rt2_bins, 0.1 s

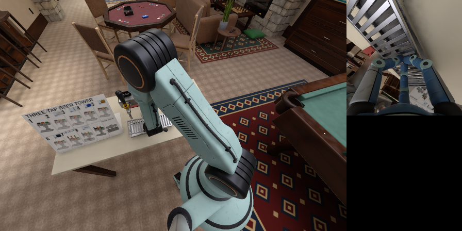R 423 136 79, 54 -2 -84, -24 95 -17, 2, tips 0 -11 146, 6 3 145, -9 5 147. Base. Camera 30 177 788, 46 -26 -85, -49 -87 0

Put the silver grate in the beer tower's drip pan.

0 128 128 128 128 128 128 255 128 128 128 128 128 128 128 128 128 128 128 128
